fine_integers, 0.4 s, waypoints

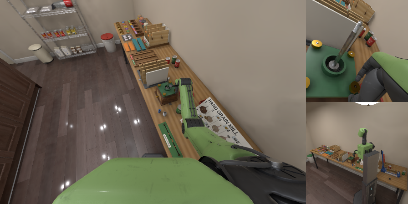R 659 -191 133, 0 0 -100, 100 -10 0, 20, tips 15 22 124, 15 71 126, 6 43 74, -10 40 66. Base. Head 0 58. Camera 119 -1 803, 53 0 -85, 0 -100 0
65930,-19149,13329,-23243,-21087,-48,1983,1478,2249,12390,1500,7125,12553,634,4337,7438,-994,4021,6571,0,0,0,2,10110

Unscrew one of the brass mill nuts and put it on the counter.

65910,-19080,13347,-23275,-21081,-27,1339,1478,2649,12490,1498,6520,12552,617,4364,7383,-994,4011,6504,-7,0,-3,4,10106
